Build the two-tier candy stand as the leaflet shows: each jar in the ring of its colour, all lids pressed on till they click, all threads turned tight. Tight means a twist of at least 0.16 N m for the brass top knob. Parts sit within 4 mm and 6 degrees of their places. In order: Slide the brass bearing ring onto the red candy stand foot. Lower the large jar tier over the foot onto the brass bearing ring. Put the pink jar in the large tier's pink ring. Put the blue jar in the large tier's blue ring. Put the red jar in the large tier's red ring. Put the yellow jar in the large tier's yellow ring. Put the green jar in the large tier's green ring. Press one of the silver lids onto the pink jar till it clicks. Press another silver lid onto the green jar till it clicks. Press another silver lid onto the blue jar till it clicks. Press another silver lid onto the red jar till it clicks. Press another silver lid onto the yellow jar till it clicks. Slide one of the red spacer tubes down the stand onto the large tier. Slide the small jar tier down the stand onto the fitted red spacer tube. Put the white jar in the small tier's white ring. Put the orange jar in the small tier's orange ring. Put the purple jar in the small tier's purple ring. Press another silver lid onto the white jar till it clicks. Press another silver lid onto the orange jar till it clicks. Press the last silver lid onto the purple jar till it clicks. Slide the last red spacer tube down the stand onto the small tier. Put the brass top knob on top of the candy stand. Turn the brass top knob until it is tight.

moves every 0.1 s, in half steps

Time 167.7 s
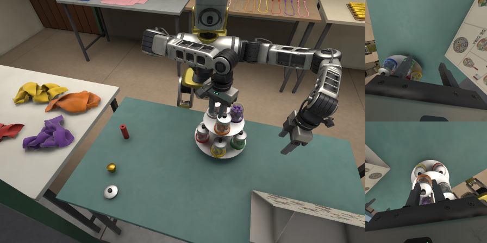C550 R528641376497600496423500564029e475595423 L593662357483599504480501402068e637614418

R400496456491490506500
R399498454490490508512
R399500454490492508500
R401504454491492506500
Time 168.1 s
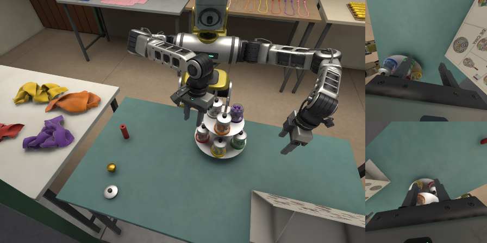C550 R506641367492599489419500558041e462595424 L593662357483599504480501402068e637614418

R403512455491492506500
R403516455491492506500
R403524455491492506500e451514509
R405532456491490506500e454516509
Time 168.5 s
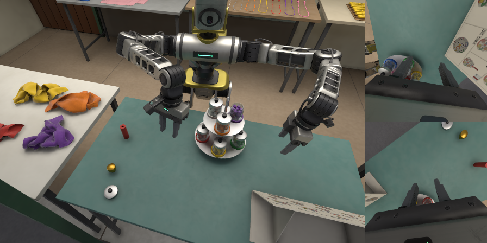C550 R485645357489598482415500553041e451598425 L593662357483599504480501402068e637614418

R408540458488490507500
R413548459488492507500
R418556462490492505500
R419560463490492505500
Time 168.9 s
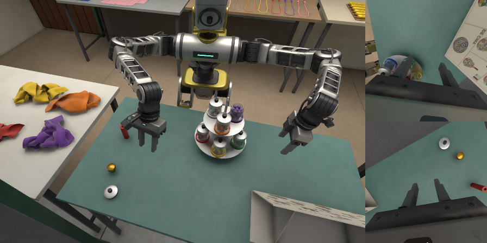C550 R467656349486596474412500547041e441604426 L593662357483599504480501402068e637614418

R423564465490490505500
R425568464490490505500
R427570465490492505500
R427570465490492505500
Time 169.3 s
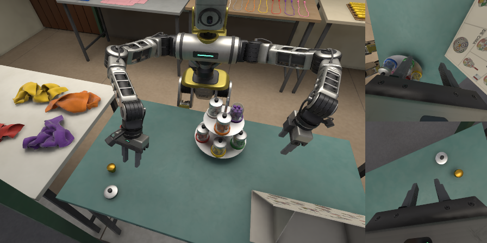C550 R450670341485593466409500541041e435613427 L593662357483599504480501402068e637614418

R427570465491492504500
R427570465491492504500
R427570465488492504500
R431570468488490504500
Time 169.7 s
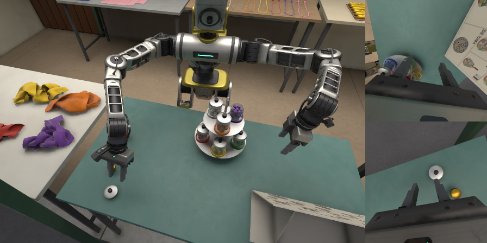C550 R434686334485590458406500535041e432623427 L593662357483599504480501402068e637614418

R438566470491492504500
R450558475491494504500
R469544482493494503500
R480530490
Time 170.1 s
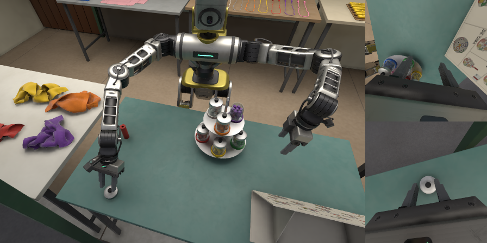C550 R425697329485587453405500530041e432633426 L593662357483599504480501402068e637614418

R492514495497500501500
hold
hold
hold
hold
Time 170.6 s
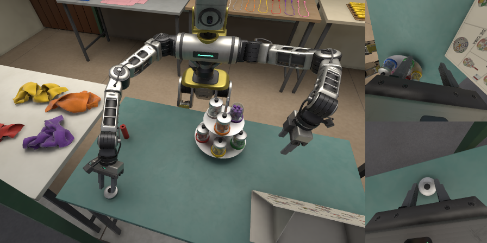C550 R424698329485586452405500530041e433634425 L593662357483599504480501402068e637614418

R500514500
R499528497501500498500
R499534497
R501526498
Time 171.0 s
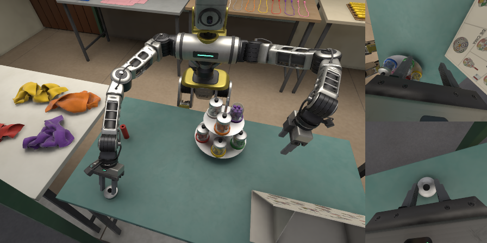C550 R424703328485587453405500530041e435637424 L593662357483599504480501402068e637614418

R500514500
hold
hold
R500500500500498500468
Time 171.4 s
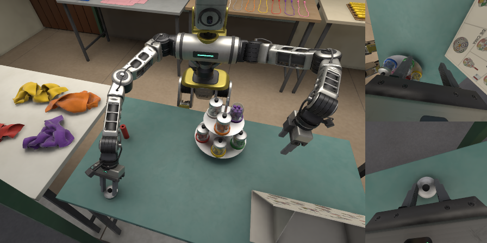C550 R424705328485587452405500530041e435638424 L593662357483599504480501402068e637614418

hold
R500500500
hold
hold
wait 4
